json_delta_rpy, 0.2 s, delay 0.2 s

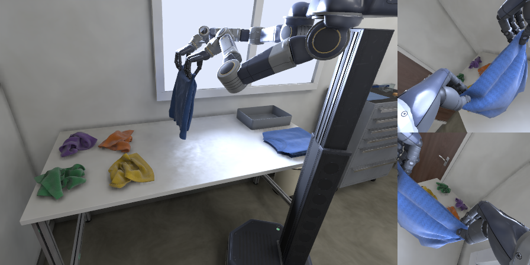R 639 -327 1242, 15 12 -98, 77 61 19, 4, tips 16 32 125, 22 52 126, 4 50 127, -12 45 121, -28 48 109. L 543 -141 1245, 19 3 -98, -97 -17 -20, 2, tips 16 -34 125, 22 -52 126, 3 -51 126, -12 -48 122, -27 -49 109. Base. Camera 327 921 1491, 14 -88 -46, -98 -17 4

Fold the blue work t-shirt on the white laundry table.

{"right": {"grip": 0.00}, "left": {"grip": 0.00}, "base": {"forward": 5.4, "left": 8.1, "turn_left": -5.5}}
